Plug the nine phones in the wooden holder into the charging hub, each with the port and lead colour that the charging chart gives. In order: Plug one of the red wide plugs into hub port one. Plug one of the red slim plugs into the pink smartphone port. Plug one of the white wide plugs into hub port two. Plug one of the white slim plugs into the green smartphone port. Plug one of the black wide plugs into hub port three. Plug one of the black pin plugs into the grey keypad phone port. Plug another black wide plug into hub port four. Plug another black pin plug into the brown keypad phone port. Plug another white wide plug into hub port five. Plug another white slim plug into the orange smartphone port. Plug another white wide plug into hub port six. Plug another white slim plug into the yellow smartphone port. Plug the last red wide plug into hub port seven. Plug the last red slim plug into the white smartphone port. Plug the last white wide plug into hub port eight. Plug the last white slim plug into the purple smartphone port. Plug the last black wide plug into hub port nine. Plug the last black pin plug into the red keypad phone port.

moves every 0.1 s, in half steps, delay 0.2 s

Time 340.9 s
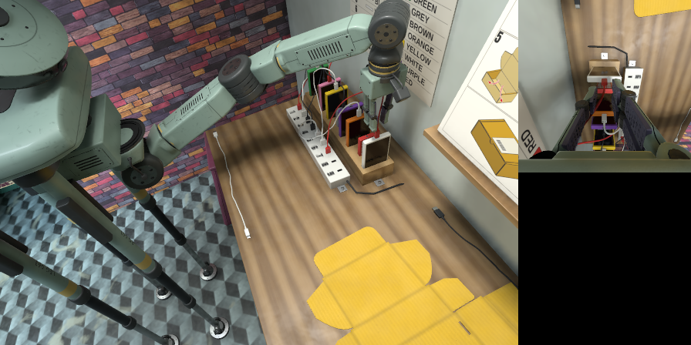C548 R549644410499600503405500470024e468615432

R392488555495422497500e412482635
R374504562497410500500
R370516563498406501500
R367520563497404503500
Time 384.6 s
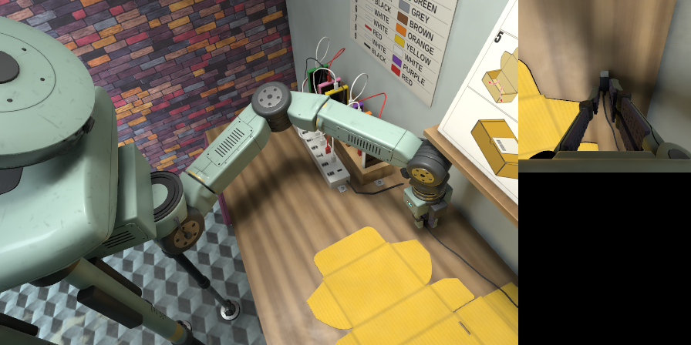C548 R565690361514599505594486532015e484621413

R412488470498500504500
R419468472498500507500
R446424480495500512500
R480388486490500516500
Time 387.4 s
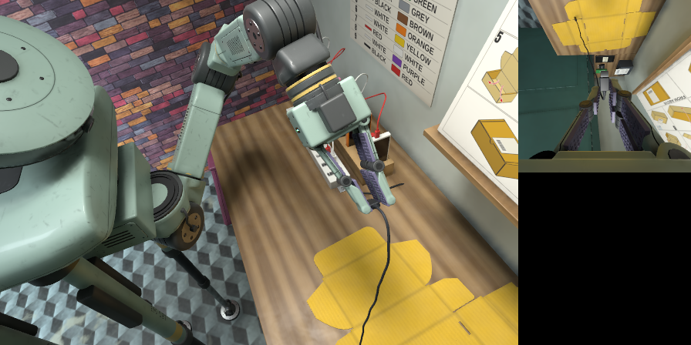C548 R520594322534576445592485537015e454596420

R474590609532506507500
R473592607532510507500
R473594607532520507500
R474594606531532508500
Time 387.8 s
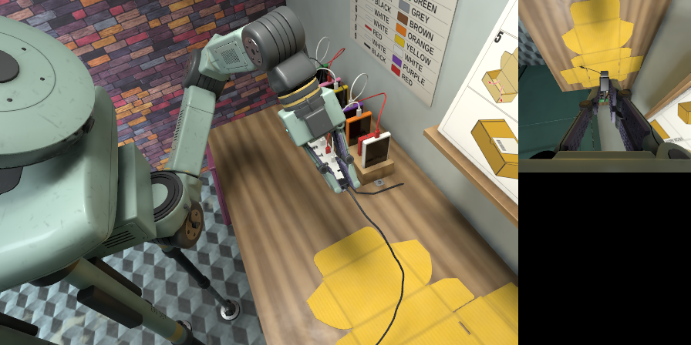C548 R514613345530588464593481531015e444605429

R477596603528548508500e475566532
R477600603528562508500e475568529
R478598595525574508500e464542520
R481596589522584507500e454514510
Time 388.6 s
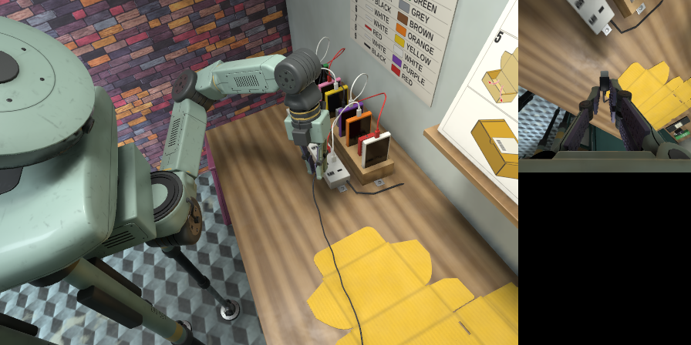C548 R506653385503599486581489442015e430621438

R491604563517572496500e464524507
R492608543512550495500
R497596524506528498500
R499570508
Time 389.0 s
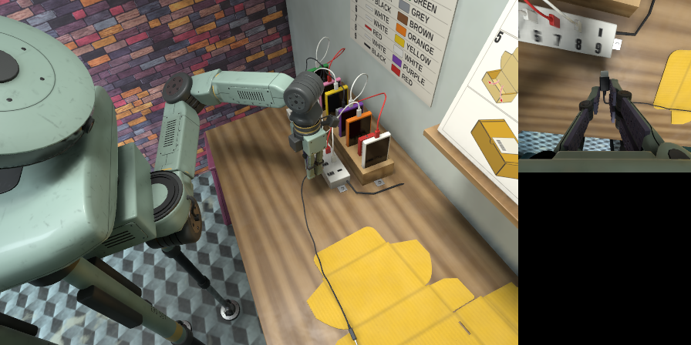C548 R504674399499600498538499407015e423626439

R500536500502502499500
hold
hold
hold
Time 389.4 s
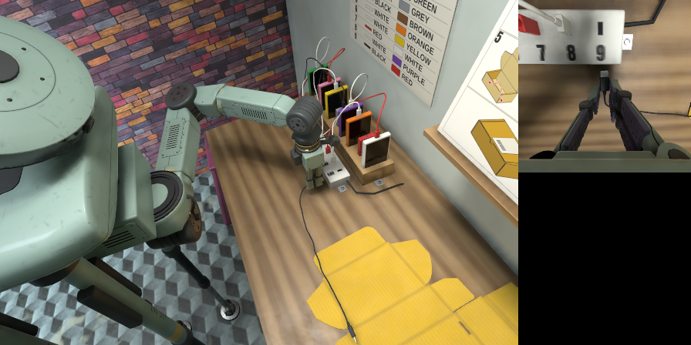C548 R504686401500600500530500405015e422631440

hold
hold
hold
hold
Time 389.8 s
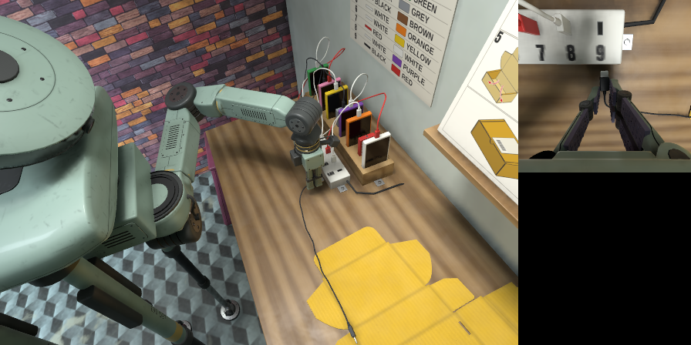C548 R504686401500600500530500405015e422631440

hold
hold
hold
hold
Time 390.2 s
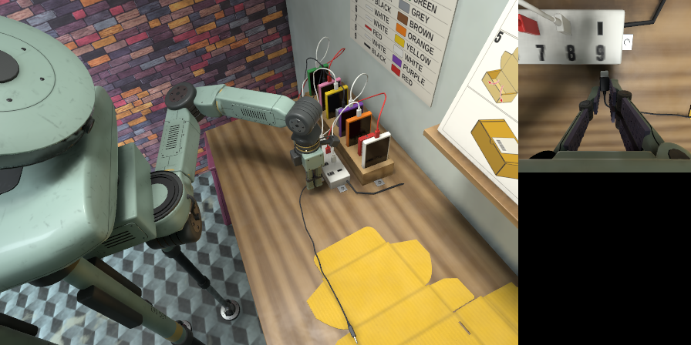C548 R504686401500600500530500405015e422631440

hold
hold
hold
hold
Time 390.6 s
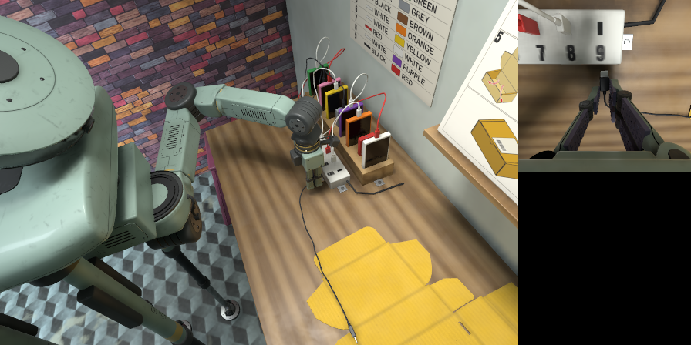C548 R504686401500600500530500405015e422631440

hold
hold
hold
hold
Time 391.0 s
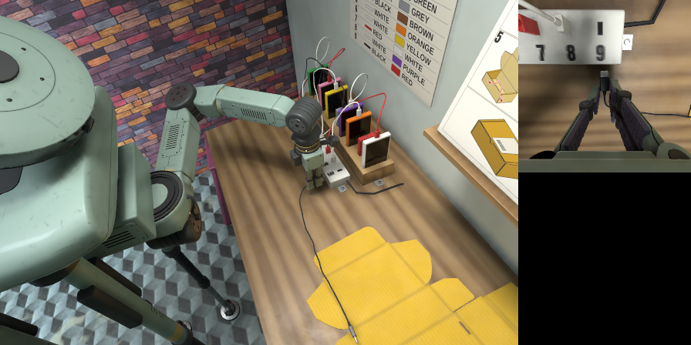C548 R504686401500600500530500405015e422631440

hold
hold
hold
hold
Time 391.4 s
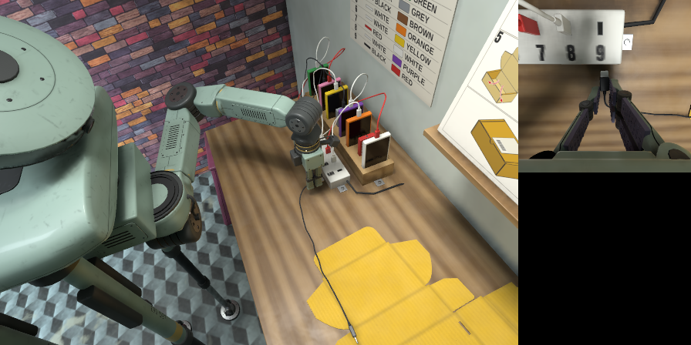C548 R504686401500600500530500405015e422631440

hold
hold
R508502504
R517502504
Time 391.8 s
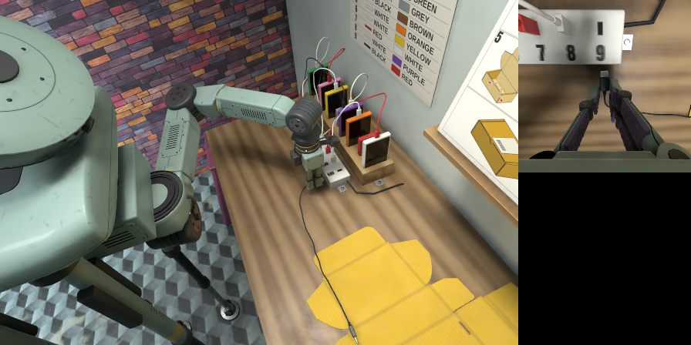C548 R504686401500600500530500405015e422631440

R518500506
R514494504499500498500
R512488505
R515484505
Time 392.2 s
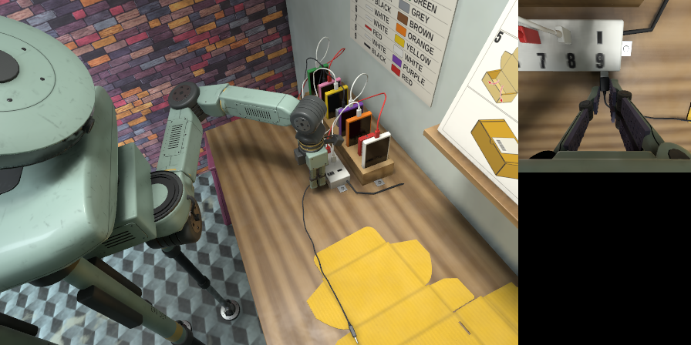C548 R506686402499600499530500405015e425631440

R519484507
R519486507
R519490507502500499505
R518492506
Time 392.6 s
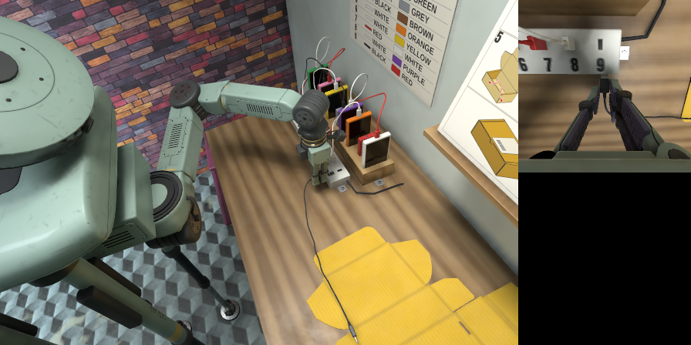C548 R509683403500600499530499405016e427629440

R519494507
R519494507
hold
R504496502500500497490
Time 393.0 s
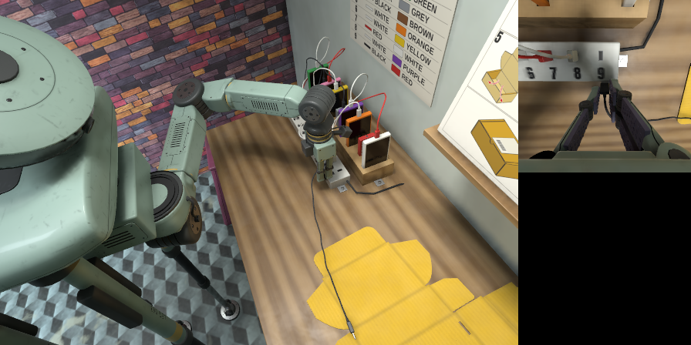C548 R512681404500600500530500405015e430628439

R496482498
R489462496
R485440495500514500500
R490430495500532500500
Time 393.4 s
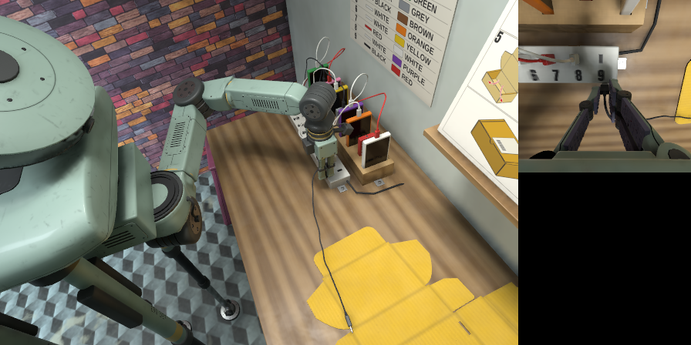C548 R512677404501600500530499405015e429626439

R509450498501556502500
R527478501501578502500e529484494
R537496503500588500500e533494496
R535496504500590500500e534504497
